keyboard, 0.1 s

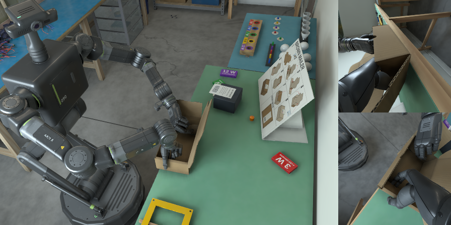R -92 989 696, -11 91 -39, 25 41 88, 37, tips 15 20 125, 24 72 125, 6 72 125, -10 40 66, -21 39 59. L 12 991 875, 80 55 -24, 28 1 96, 0, tips 15 -40 124, 24 -52 124, 7 -52 126, -10 -43 56, -22 -42 51. Base. Camera 1825, -6 70 71, 100 9 0

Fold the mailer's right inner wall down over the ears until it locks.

R> x16 thumb 0 -1 1
